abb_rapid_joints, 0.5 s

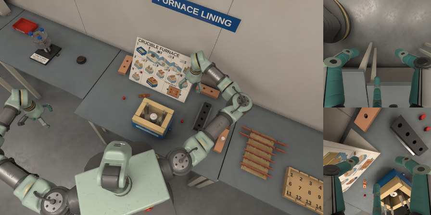R joints 98 72 -94 94 -126 112 20, 463 -489 981, 4 -3 -100, -82 57 -5, 94, tips 0 -55 147, 48 28 147, -48 28 147. L joints 85 48 -93 78 -123 99 75, 564 357 881, 1 0 -100, 25 97 0, 94, tips 0 55 147, 48 -28 147, -48 -27 147. Torso joints 359. Base. Camera -66 -64 1953, 41 -20 -89, -33 -94 6
T_ROB_R: MoveAbsJ [98.3,72.3,-94.4,93.8,-126.0,111.5,19.6], vmax, fine, tool0;
T_ROB_R: g_MoveTo 94.5;
T_ROB_R: Set_thumb [0.0,-55.3,146.5];
T_ROB_R: Set_index [47.9,27.6,146.6];
T_ROB_R: Set_middle [-47.8,27.6,146.9];
T_ROB_L: MoveAbsJ [84.5,48.3,-92.7,78.1,-122.7,98.7,75.4], vmax, fine, tool0;
T_ROB_L: g_MoveTo 94.4;
T_ROB_L: Set_thumb [0.0,55.0,147.0];
T_ROB_L: Set_index [47.8,-27.7,146.7];
T_ROB_L: Set_middle [-48.1,-27.3,146.8];
Set_torso [359.2];
Set_base [0.0,0.0,0.0];

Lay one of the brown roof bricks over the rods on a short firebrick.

T_ROB_R: MoveAbsJ [91.6,71.1,-94.0,65.2,-122.6,102.1,7.1], vmax, fine, tool0;
T_ROB_R: g_MoveTo 94.7;
T_ROB_R: Set_thumb [0.0,-55.2,146.5];
T_ROB_R: Set_index [48.2,27.9,146.6];
T_ROB_R: Set_middle [-48.1,27.7,146.9];
T_ROB_L: MoveAbsJ [84.5,48.2,-92.7,78.0,-122.7,98.7,75.4], vmax, fine, tool0;
T_ROB_L: g_MoveTo 94.6;
T_ROB_L: Set_thumb [0.0,54.8,146.9];
T_ROB_L: Set_index [48.3,-28.0,146.4];
T_ROB_L: Set_middle [-48.4,-27.4,146.8];
Set_base [0.0,-0.3,0.0];
